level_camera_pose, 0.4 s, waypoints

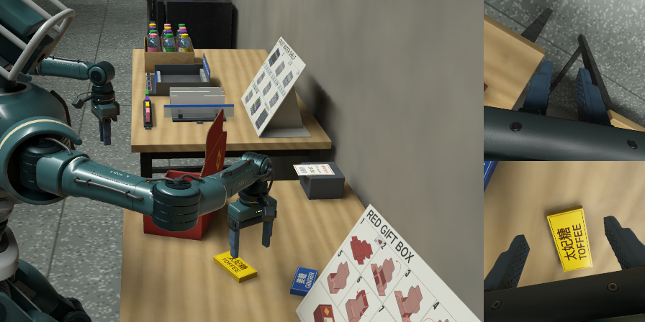R 55 806 1314, 0 100 -1, -81 -1 -58, 82. L -385 753 1819, 1 100 0, -47 1 88, 26. Base. Camera 1682, 2 41 91, 100 -4 0
R514702578500600499419499442082 L404688705501600500453501588026 B500500500

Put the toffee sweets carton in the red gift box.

R505720590500600499419500442082
